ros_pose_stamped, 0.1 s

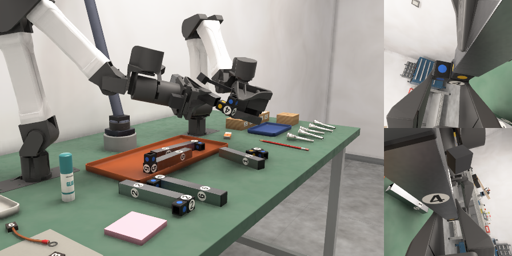R 298 45 984, 51 83 -23, 34 5 94, 24. L 384 59 961, 67 -72 -19, -34 -6 -94, 46. Camera 868 -680 1103, -63 74 -22, 76 65 1
right_pose: {position: {x: 0.2976, y: 0.0448, z: 0.9838}, orientation: {x: 0.310, y: 0.719, z: 0.616, w: 0.088}}
right_gripper: {position: 0.0243}
left_pose: {position: {x: 0.3842, y: 0.0594, z: 0.9615}, orientation: {x: -0.383, y: 0.671, z: -0.619, w: 0.143}}
left_gripper: {position: 0.0459}

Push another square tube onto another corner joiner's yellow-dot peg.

right_pose: {position: {x: 0.2984, y: 0.0446, z: 0.9838}, orientation: {x: 0.311, y: 0.718, z: 0.616, w: 0.089}}
right_gripper: {position: 0.0143}
left_pose: {position: {x: 0.3850, y: 0.0595, z: 0.9625}, orientation: {x: -0.383, y: 0.669, z: -0.620, w: 0.146}}
left_gripper: {position: 0.0359}
